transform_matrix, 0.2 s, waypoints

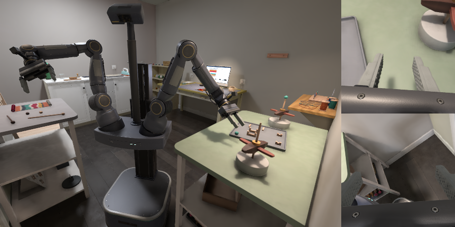R 332 -291 321, 50 66 -57, 52 -75 -42, 110. L 99 638 110, 59 55 -59, 68 -73 1, 44. Base. Camera 903 418 444, -92 -18 -35, -19 98 1
right matrix: 0.698 0.515 0.497 0.332 0.085 -0.748 0.658 -0.291 0.711 -0.417 -0.566 0.321; gripper: 0.110
left matrix: 0.428 0.683 0.591 0.099 0.408 -0.730 0.548 0.638 0.806 0.006 -0.591 0.110; gripper: 0.044
base: 0.000 0.000 0.000

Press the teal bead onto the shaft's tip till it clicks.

right matrix: 0.699 0.515 0.496 0.332 0.085 -0.749 0.658 -0.291 0.710 -0.418 -0.567 0.321
left matrix: 0.428 0.708 0.562 0.050 0.429 -0.706 0.563 0.640 0.796 0.000 -0.606 0.093
